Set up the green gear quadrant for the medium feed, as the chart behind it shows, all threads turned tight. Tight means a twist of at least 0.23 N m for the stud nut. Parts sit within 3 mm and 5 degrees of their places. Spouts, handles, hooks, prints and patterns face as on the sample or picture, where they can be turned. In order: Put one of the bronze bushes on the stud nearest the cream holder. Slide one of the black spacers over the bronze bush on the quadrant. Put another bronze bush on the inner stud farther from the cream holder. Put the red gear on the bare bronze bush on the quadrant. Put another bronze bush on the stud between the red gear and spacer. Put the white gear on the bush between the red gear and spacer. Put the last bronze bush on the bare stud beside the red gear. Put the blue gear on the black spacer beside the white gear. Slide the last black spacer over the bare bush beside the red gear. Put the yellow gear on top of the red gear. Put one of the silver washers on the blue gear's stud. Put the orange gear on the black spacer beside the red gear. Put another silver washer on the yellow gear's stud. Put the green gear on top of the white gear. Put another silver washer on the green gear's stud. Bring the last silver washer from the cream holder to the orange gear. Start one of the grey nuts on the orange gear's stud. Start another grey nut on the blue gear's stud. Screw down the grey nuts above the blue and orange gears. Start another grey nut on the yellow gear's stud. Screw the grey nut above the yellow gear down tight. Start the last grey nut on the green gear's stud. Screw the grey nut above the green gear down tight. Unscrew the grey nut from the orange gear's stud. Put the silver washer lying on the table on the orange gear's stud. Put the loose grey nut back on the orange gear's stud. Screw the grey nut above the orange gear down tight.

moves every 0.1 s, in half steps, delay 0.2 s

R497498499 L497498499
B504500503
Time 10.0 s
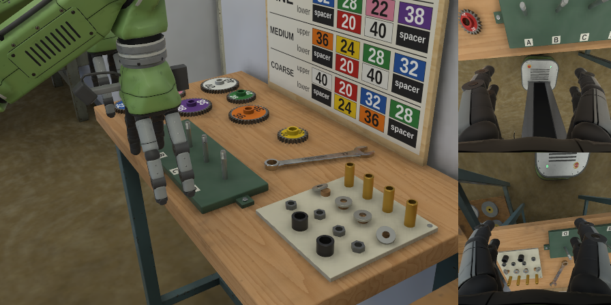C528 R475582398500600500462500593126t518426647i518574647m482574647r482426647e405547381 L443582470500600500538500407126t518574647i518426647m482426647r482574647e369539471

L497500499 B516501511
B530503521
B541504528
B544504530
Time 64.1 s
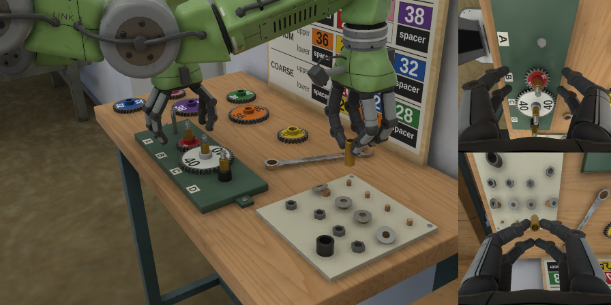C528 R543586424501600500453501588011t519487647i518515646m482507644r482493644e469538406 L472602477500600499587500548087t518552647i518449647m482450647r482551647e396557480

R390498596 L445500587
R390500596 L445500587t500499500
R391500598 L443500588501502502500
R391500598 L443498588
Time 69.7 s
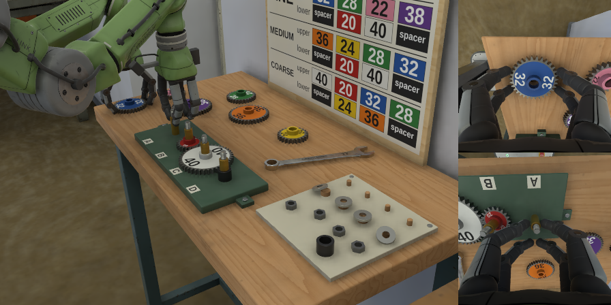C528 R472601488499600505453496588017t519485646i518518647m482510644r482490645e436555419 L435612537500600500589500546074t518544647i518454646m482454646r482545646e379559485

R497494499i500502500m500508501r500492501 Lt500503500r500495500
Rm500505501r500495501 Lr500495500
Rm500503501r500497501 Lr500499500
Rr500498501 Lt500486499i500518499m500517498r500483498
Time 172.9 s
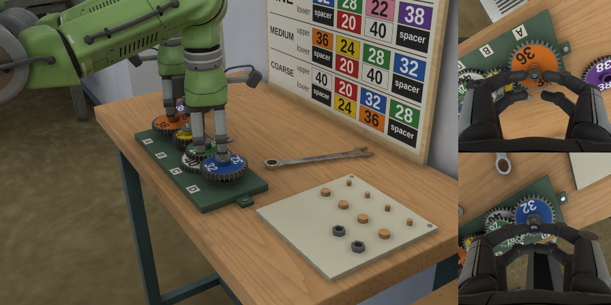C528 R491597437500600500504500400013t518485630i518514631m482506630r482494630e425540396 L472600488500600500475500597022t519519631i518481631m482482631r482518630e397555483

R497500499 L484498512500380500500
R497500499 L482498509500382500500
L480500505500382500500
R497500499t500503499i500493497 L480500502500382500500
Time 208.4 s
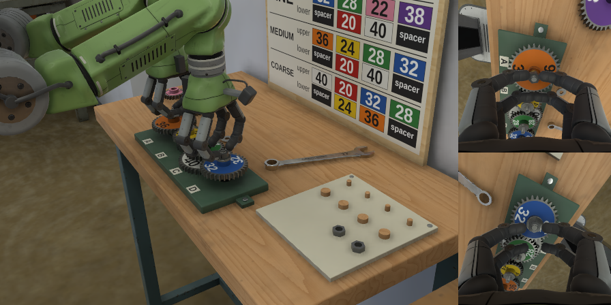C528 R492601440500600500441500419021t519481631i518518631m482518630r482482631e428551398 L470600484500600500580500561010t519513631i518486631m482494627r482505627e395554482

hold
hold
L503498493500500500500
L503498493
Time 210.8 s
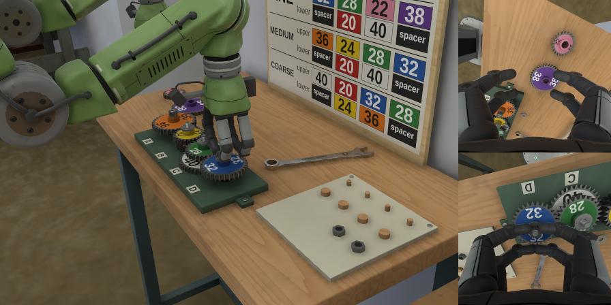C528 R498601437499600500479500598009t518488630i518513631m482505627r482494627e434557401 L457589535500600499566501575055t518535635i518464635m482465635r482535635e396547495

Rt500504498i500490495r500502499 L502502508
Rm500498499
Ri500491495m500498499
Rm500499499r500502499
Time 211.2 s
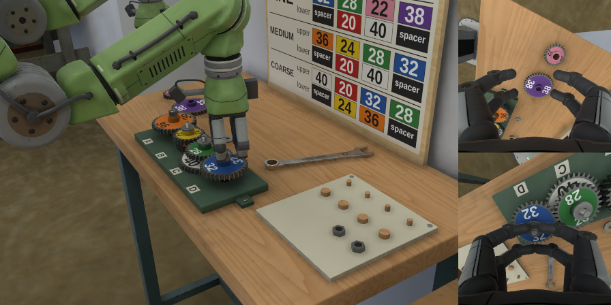C528 R498601437499600500487500599010t518487630i518513631m482506627r482494628e434557401 L457589538500600500565500576055t518535635i518464635m482465635r482535635e396547496

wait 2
Rm500498499 L506500499
L508500498
L508502498
L505502497
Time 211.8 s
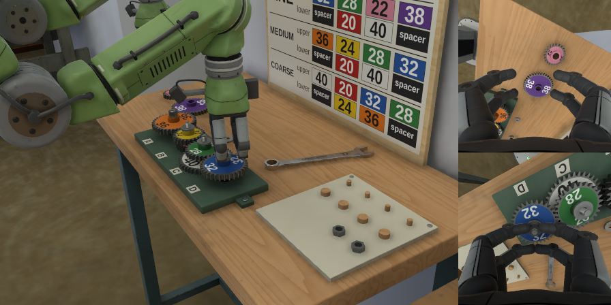C528 R498601437499600500487500599011t518487631i518514631m482507628r482494628e434557401 L457589538500600500565500576055t518535635i518464635m482465635r482535635e397547496

hold
hold
R503502498500500500500
hold
hold
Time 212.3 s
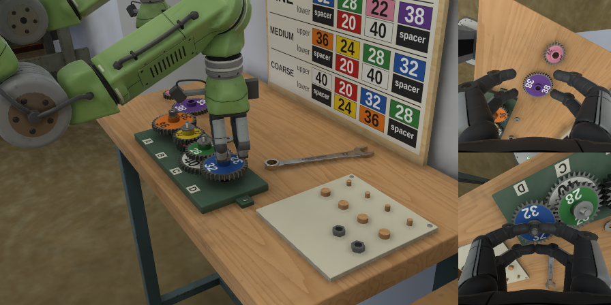C528 R498601437500600500488500599011t518487631i518514631m482507628r482494628e434557401 L458589538500600500565500576055t518535635i518464635m482465635r482535635e397547496

R503500498
R499500498500500500500
hold
hold
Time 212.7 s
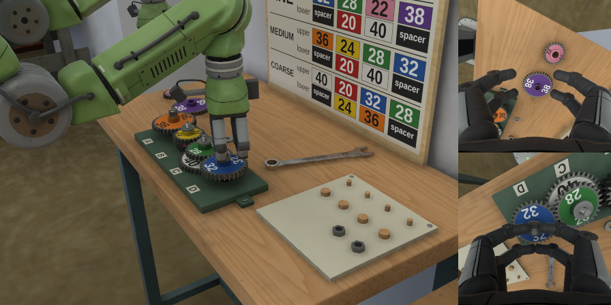C528 R498601437499600500488500599011t518486630i518514631m482507628r482494628e434557401 L458590538500600500565500576055t518535635i518464635m482465635r482535635e397547496

hold
L499498498
R499500498500500500500
hold
hold
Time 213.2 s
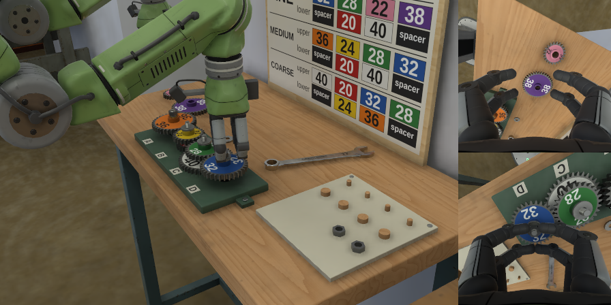C528 R498601437499600500489500599010t518487630i518513631m482507628r482494628e434557401 L458590538500600500565500576055t518535635i518464635m482465635r482535635e397547496

hold
R508498498501494497500t500503498i500494497
R515498498501486497500t500501500i500499500m500499500r500501500
R514498501501472497500t500499500i500501500m500501500r500499500
R512498504501456497500t500498500i500501500m500502500r500498500
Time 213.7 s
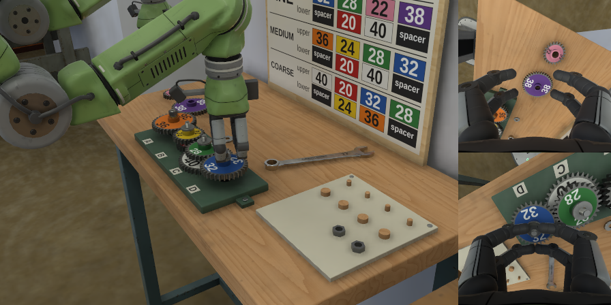C528 R498601437499600500487500599011t518487630i518513631m482507628r482494628e434557401 L458589538500600500565500576055t518535635i518464635m482465635r482535635e397547496

R502500508500430500500t500497500i500500499m500503500r500497500
R496500509500410500500t500497500i500501499m500503500r500497500
R489498509500398500500t500496500i500503499m500507501r500492501
R484498508502396499500t500498500m500508502r500492502
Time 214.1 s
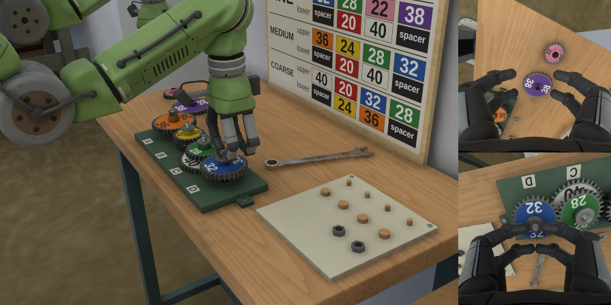C528 R500601439500600500451500587017t518484631i518517632m482509628r482492628e435556402 L459590538500600500565500576055t518535635i518464635m482465635r482535635e397547496

R483498506502396499500i500502498m500507502r500493502
R484500505500398500500
R485500502500404500500i500499500r500497501
R487500501500416500500m500501501
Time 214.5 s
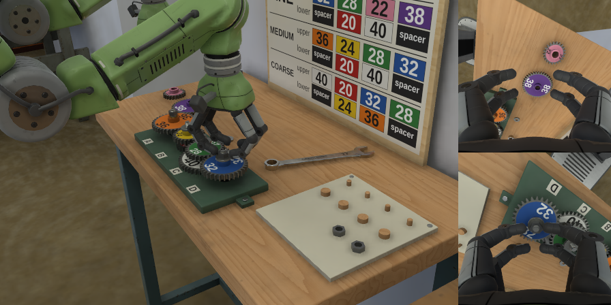C528 R497601441500600500405500532023t518481631i518520630m482517630r482484630e433554401 L458590538500600500565500576055t518535635i518464635m482465635r482535635e397547496

R490498499500448500500m500501501
R495498499500480500500i500499500
hold
hold
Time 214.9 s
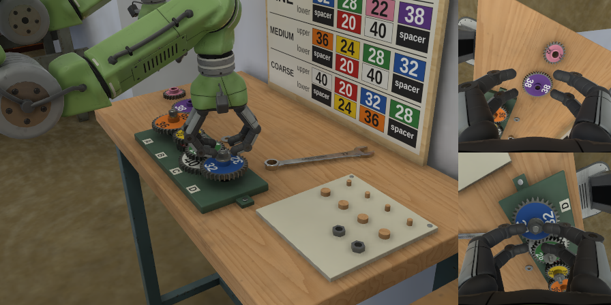C528 R495601441500600500401500484022t518481631i518519631m482518631r482482631e431553400 L458590538500600500565500576055t518535635i518464635m482465635r482535635e397547496

hold
hold
hold
R498498501
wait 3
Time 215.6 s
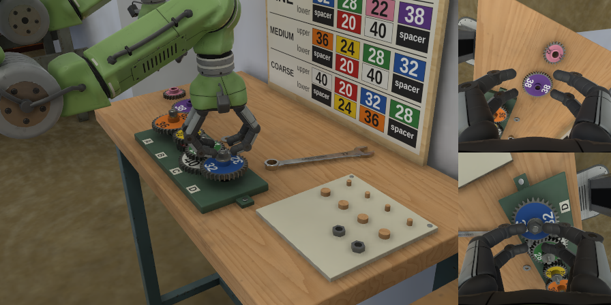C528 R495601441500600500401500484021t518481631i518519631m482518631r482482631e431553400 L458590538500600500565500576055t518535635i518464635m482465635r482535635e397547496

Rt500505500i500495500m500495500r500505500
R499500498500502500500
R500500500500504500500t500505500i500495500m500495500r500505500
R500498500500506500500t500503500i500500499m500495500r500505500
R500498500500510500500t500501499i500495498m500496498r500504498
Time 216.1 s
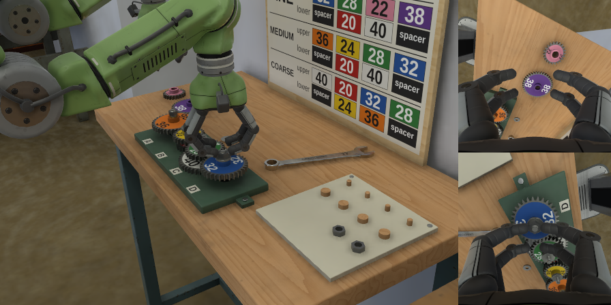C528 R495601441500600500401500486014t518486631i518516631m482514631r482486631e431553400 L458590538500600500565500576055t518535635i518464635m482465635r482535635e397547496

R502500499502518499500t500507495i500485492m500487492r500513492
R503500498502538499500t500513490i500477485m500480485r500520485
R508500498500560500500i500478486m500483488r500517488
R512500497500584500500t500514491i500477486m500484490r500515491
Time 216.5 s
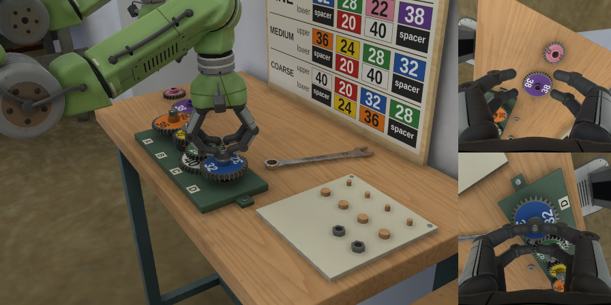C528 R495601441500600501400500500011t518487630i518514630m482506627r482494627e432554400 L458590538500600500565500576055t518535635i518464635m482465635r482535635e397547496

R515498493500602500500t500513492i500478487m500487492r500513493
R514500492500610500500t500512493i500479489m500488494r500512494
R512500488500612500500t500510494i500481490m500490495r500510495
R511500487500612500500t500509494i500483491m500492495r500508496
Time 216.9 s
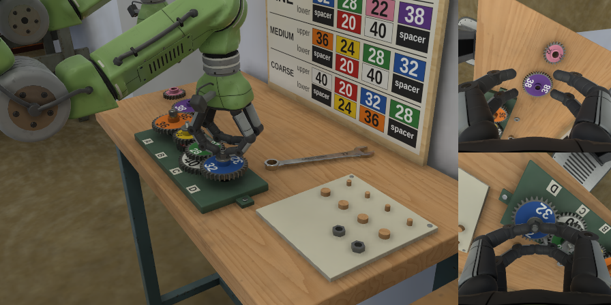C528 R498600440500600500422500562011t518487630i518515631m482506627r482494627e434556401 L458590538500600500565500576055t518535635i518464635m482465635r482535635e397547496

R510500485500608500500t500508495i500485492m500493496r500506497
R505500485500596500500t500507496i500487493m500495497r500504498
R503500486500576500500t501506496i500488494m500496498r500503498
R502500492500544500500t501505497i500489495m500497499r500503499
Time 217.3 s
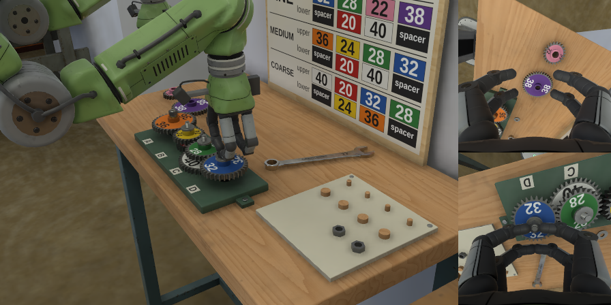C528 R499600437500600500485500599011t518487630i518514631m482506628r482494627e434558401 L458590538500600500565500576055t518535635i518464635m482465635r482535635e397547496

R502500496499518498500i500490495r500502499
Rm500498498
Ri500491496
R499502498500500500500t499507496i500489494m500495497r500505497
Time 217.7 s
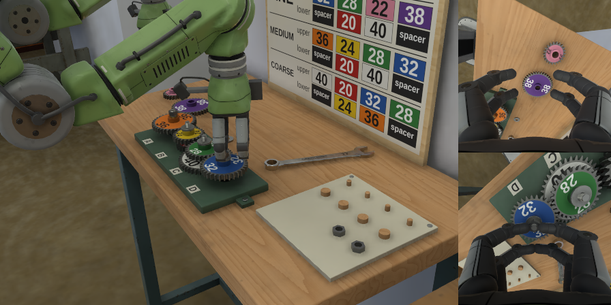C528 R500600437500600500506500600011t519486631i518514631m482506628r482493628e434558401 L458590538500600500565500576055t518535635i518464635m482465635r482535635e397547496

R500502496500514500500t499512492i500481488m500488492r500512492
R500502493500532500500t500517488i500475482m500482486r500518486
R498502489500548500500i500474482
R498500489500558500500t500518488i500473481m500480486r500520486
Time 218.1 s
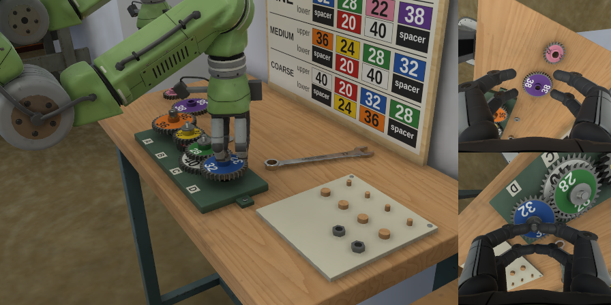C528 R500600436500600500517500599011t518487630i518514631m482506628r482494628e434558401 L458590538500600500565500576055t518535635i518464635m482465635r482535635e397547496

R496500489500564500500r500519487
R494500490500566500500
R494502490500566500500
R494502490500564500500
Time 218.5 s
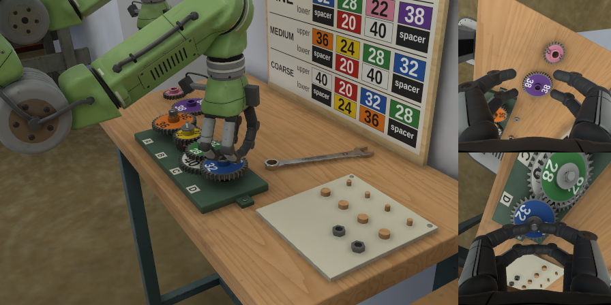C528 R499600434500600500556500583011t518487630i518514631m482505628r482495627e433559400 L458590538500600500565500576055t518535635i518464635m482465635r482535635e397547496

R495502491500560500500
R493502492500554500500
R494502494500546500500
R495502496498538501500
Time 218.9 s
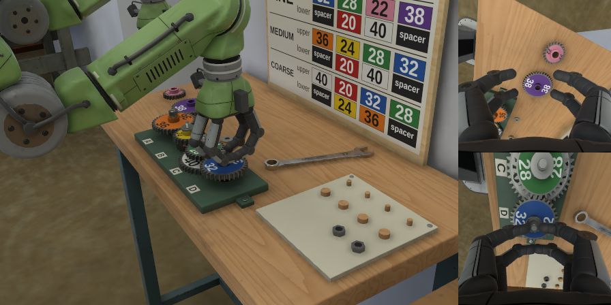C528 R498600433500600501585500553011t517487631i518514631m482505628r482495628e432560399 L458590538500600500565500576055t518535635i518464635m482465635r482535635e397547496

R497502495497530499500
R497502495499522498500
hold
R500502496500506500500
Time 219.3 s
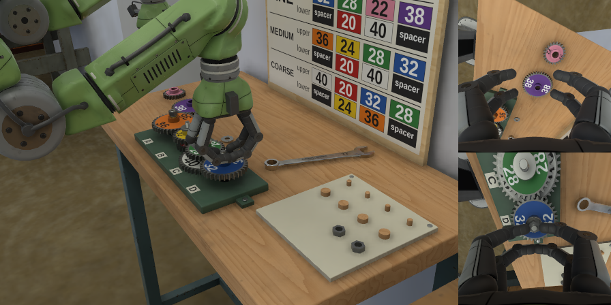C528 R497600433500600500594500534011t517486631i518514631m482505628r482495628e431561399 L458590538500600500565500576055t518535635i518464635m482465635r482535635e397547496

hold
hold
R499500498500500500500
hold
hold
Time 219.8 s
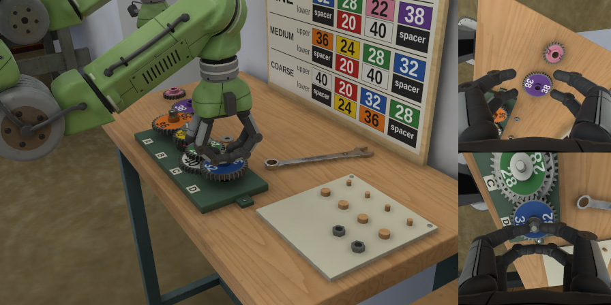C528 R497600433500600501595500532012t517486631i518514632m482505628r482495628e431561399 L458590538500600500565500576055t518535635i518464635m482465635r482535635e397547496

Ri499472479
R499500498500500500500
hold
hold
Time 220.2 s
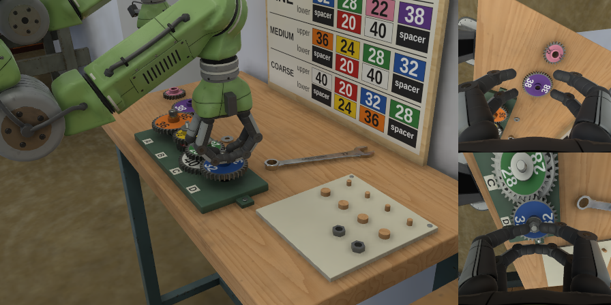C528 R497600433500600501594500533012t517486631i518514632m482505628r482495628e431561399 L458590538500600500565500576055t518535635i518464635m482465635r482535635e397547496

Rm500482485r500518486
R499500498500500500500r500517486
hold
Rm500483486
Rm500484486r500516486
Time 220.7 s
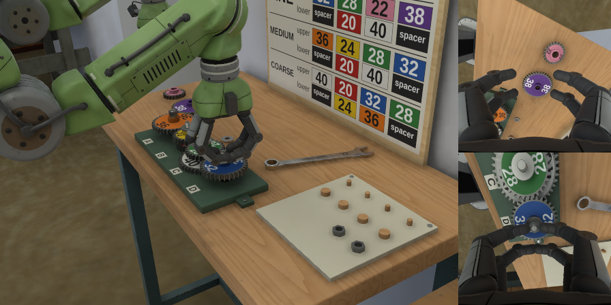C528 R497600433500600501594500534011t517486631i518514632m482505627r482495627e431561399 L458590538500600500565500576055t518535635i518464635m482465635r482535635e397547496

Rt501516490i500477484m500487489r500512490
R499500498499504498500t501506497i500490495m500497497r500503497
R500502496499506498500t500499500i500500501m500504501r500496501
Ri500501500m500506501r500495501
R500498496t500498500i500502500m500506501r500494501
R504484495500494500500t500497500i500503500
R507472491500480500500t500494500i500506500m500506501r500494501
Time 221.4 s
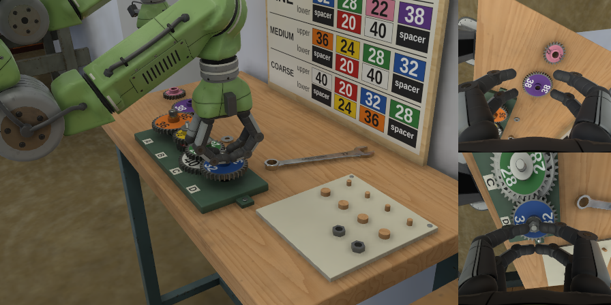C528 R497600433500600500595500532013t517485631i518514632m482509628r482491627e431561399 L458590538500600500565500576055t518535635i518464635m482465635r482535635e397547496

R512474486500456500500t500494500i500507500m500510502r500490502
R520486479500432500500t501496500i500504499r500491502
R527494472499412498500t501499500
R533498469499400498500m500503501r500497501
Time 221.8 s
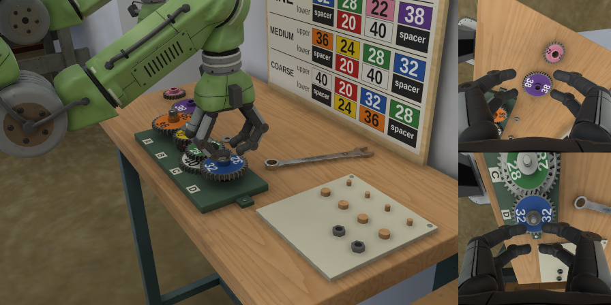C528 R499596431500600500586500551025t517479631i518520632m482517629r482483629e433559399 L458590538500600500565500576055t518535635i518464635m482465635r482535635e397547496

R534498468500394500500r500499501
R535498465500392500500
R533498466499392498500
R533500466499392498500m500499500r500501500
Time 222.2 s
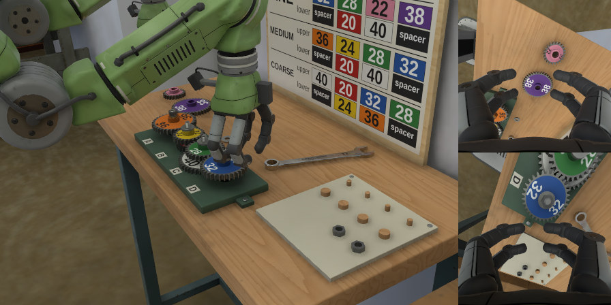C528 R506596424500600500532500595026t518479631i518521631m482521630r482479630e437556399 L458590538500600500565500576055t518535635i518464635m482465635r482535635e397547496

R533498466499394498500
R533498466500394500500
R533498469500392500500
R534498468499392498500
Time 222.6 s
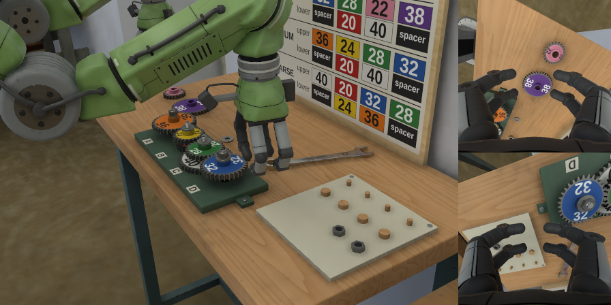C528 R513596417500600500458500591026t518479631i518521631m482521630r482479630e441552399 L458590538500600500565500576055t518535635i518464635m482465635r482535635e397547496

R533500466501392497500
R533502466501392497500
R533508466499392498500
R533512466499392498500
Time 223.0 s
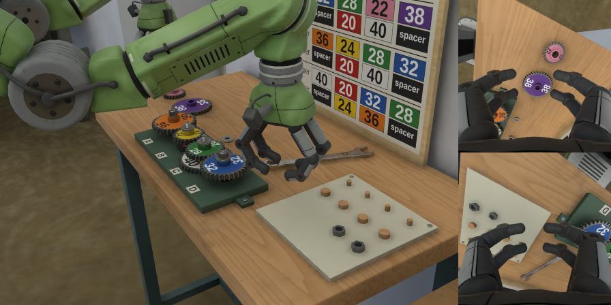C528 R520596411500600500407499537026t518479631i518521631m482520630r482479630e446549398 L458590538500600500565500576055t518535635i518464635m482465635r482535635e397547496

R533518466500392500500
R534518468499394498500
R531520470499400498500
R526518473501410497500
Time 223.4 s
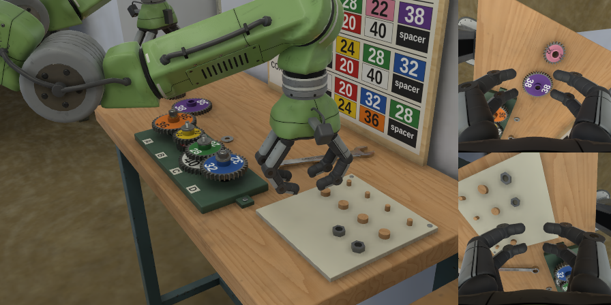C528 R527599404499600500407499462026t518479631i518521631m482520630r482479630e452546397 L458590538500600500565500576055t518535635i518464635m482465635r482535635e397547496

R518518480502432499500
R511518487499456498500
R505518492499478498500
R501518497
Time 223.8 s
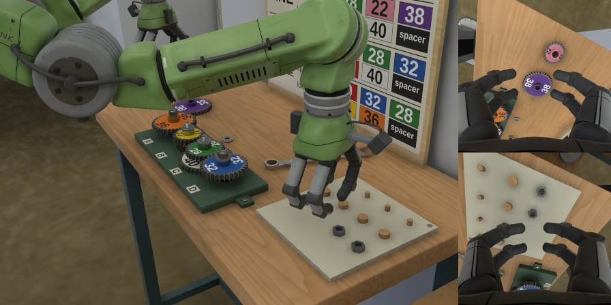C528 R533604399499600500442500418026t518479631i518521631m482520630r482480630e456545396 L458590538500600500565500576055t518535635i518464635m482465635r482535635e397547496

R497514499
R498506501
hold
hold
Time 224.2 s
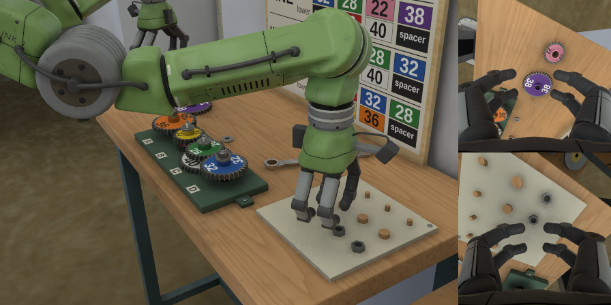C528 R533607398500600500448500415026t518479631i518521631m482520630r482480630e456546396 L458590538500600500565500576055t518535635i518464635m482465635r482535635e397547496

R497500499
hold
hold
R497502499500494500500
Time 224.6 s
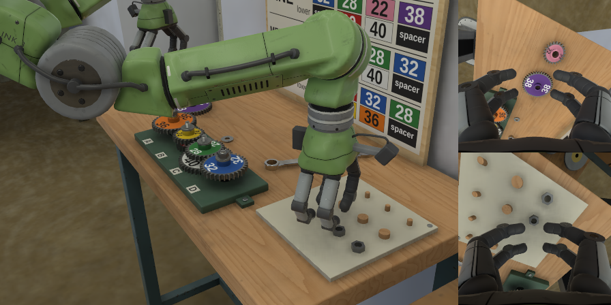C528 R533607398500600500447500415026t518479631i518521631m482520630r482480630e456546396 L458590538500600500565500576055t518535635i518464635m482465635r482535635e397547496

R497508499500488500500
R497518499500486500500
R499524498500490500500
R499524498
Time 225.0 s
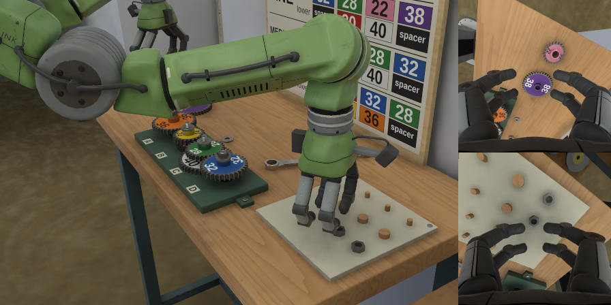C528 R533609398500600500453500412026t518479631i518521631m482520630r482479630e456546396 L458590538500600500565500576055t518535635i518464635m482465635r482535635e397547496

R497520499
R497514499
R497510499
hold
